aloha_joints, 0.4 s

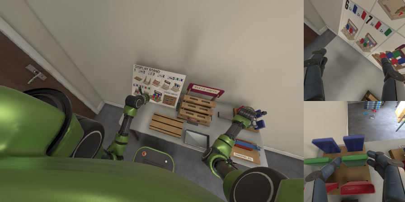R joints 29 16 85 -17 -43 139, 573 -619 85, 0 -74 -67, -100 1 0, 60, tips 0 -39 146, 12 38 147, -12 38 147. L joints -1 -14 129 17 -66 113, 500 228 112, 47 33 -82, 57 -82 0, 126, tips 0 75 145, 12 -74 147, -12 -74 147. Torso joints 617. Base. Camera 98 19 808, 49 16 -86, 30 -95 0
[-0.025, -0.241, 2.245, 0.288, -1.157, 1.979, 1.00, 0.000, 0.075, 0.145, 0.012, -0.074, 0.147, -0.012, -0.074, 0.147, 0.501, 0.271, 1.487, -0.290, -0.755, 2.428, 0.47, 0.000, -0.039, 0.146, 0.012, 0.038, 0.147, -0.012, 0.038, 0.147, 0.617, 0.000, 0.000, 0.000]

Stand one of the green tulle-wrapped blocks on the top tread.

[-0.025, -0.241, 2.244, 0.288, -1.157, 1.979, 1.00, 0.000, 0.075, 0.145, 0.012, -0.074, 0.147, -0.012, -0.074, 0.147, 0.501, 0.270, 1.488, -0.290, -0.755, 2.428, 0.31, 0.000, -0.025, 0.144, 0.012, 0.027, 0.146, -0.012, 0.027, 0.145, 0.617, 0.000, 0.000, 0.000]
